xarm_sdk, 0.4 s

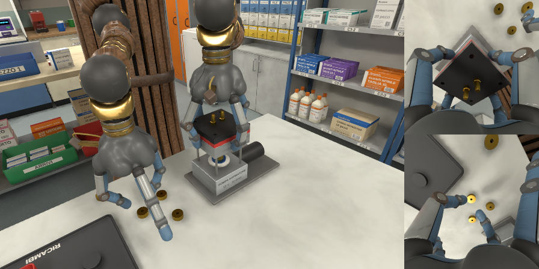R 604 15 61, 0 0 -100, -40 92 0, 36, tips 0 -27 179, 143 0 160, 0 28 179, -146 0 158. L 533 230 153, 0 0 -100, 40 -92 0, 104, tips 0 62 178, 63 1 179, 0 -61 179, -60 0 178. Camera 1040 97 472, -84 15 -52, 21 98 -5
right.set_servo_cartesian([604.2, 14.8, 61.1, 179.9, 0.1, -156.5])
right.set_gripper_position(155)
right.move_thumb(0.0, -27.5, 178.5)
right.move_index(143.0, 0.1, 160.3)
right.move_middle(0.1, 27.8, 178.9)
right.move_ring(-145.9, -0.2, 157.7)
left.set_servo_cartesian([532.9, 229.7, 153.2, -179.9, 0.1, 23.4])
left.set_gripper_position(452)
left.move_thumb(0.0, 62.1, 178.5)
left.move_index(63.1, 0.6, 178.7)
left.move_middle(0.4, -61.4, 178.6)
left.move_ring(-60.3, 0.2, 178.2)

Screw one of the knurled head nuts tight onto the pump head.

right.set_servo_cartesian([603.9, 14.8, 61.3, 179.8, 0.1, -156.5])
right.move_thumb(0.0, -27.6, 178.5)
right.move_index(146.3, 0.1, 157.0)
right.move_middle(0.0, 27.7, 178.9)
right.move_ring(-145.8, -0.2, 157.8)
left.set_servo_cartesian([532.7, 229.3, 146.3, -180.0, -0.1, 23.4])
left.set_gripper_position(389)
left.move_thumb(0.0, 44.7, 174.4)
left.move_index(35.3, 0.2, 171.4)
left.move_middle(3.0, -35.4, 171.6)
left.move_ring(-36.5, 0.1, 172.1)
